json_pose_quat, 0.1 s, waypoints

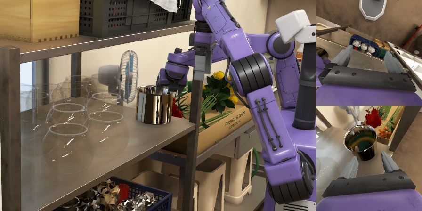R 536 -303 157, 31 -73 -61, -92 -39 0, 70. L 359 4 295, 0 0 -100, 0 100 0, 94. Camera 81 1527 607, 25 -93 -26, -96 -27 6
{"right": {"position": [0.536, -0.303, 0.157], "rotation": [0.242, 0.747, -0.497, 0.368], "gripper": 0.070}, "left": {"position": [0.359, 0.004, 0.295], "rotation": [0.001, 0.000, 1.000, 0.000], "gripper": 0.094}}

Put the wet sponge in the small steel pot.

{"done": true}
